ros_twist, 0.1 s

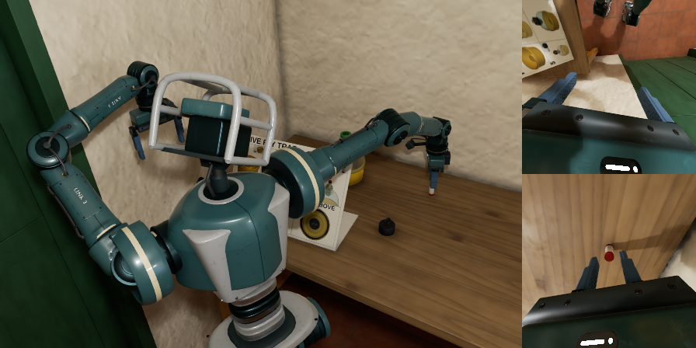R 53 -809 60, -1 -1 -100, 65 -76 0, 38. L 363 -10 422, 0 0 -100, 0 100 0, 110. Base. Camera -754 377 1071, 70 -44 -56, -58 -80 -11

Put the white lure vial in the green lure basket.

right_twist: {linear: {x: 0.002, y: 0.004, z: -0.013}, angular: {x: 0.00, y: 0.00, z: 0.00}}
right_gripper: {position: 0.038}
left_twist: {linear: {x: 0.000, y: 0.000, z: 0.000}, angular: {x: 0.00, y: 0.00, z: 0.00}}
left_gripper: {position: 0.110}
cmd_vel: {linear: {x: 0.000, y: 0.000}, angular: {z: 0.00}}
